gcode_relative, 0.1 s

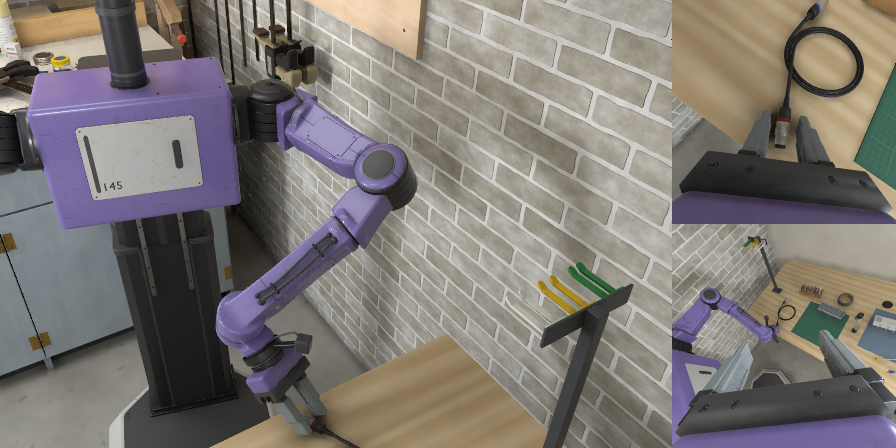R 426 -186 608, 36 66 -66, 84 -54 -8, 94. L 507 208 22, 48 43 -76, 66 -75 0, 37. Base. Camera 1177 59 929, -78 22 -59, 27 96 1

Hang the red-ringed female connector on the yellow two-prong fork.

T2 G91 G1 X0.0 Y0.0 Z0.0 A0.0 B0.0 C0.0 S0.2
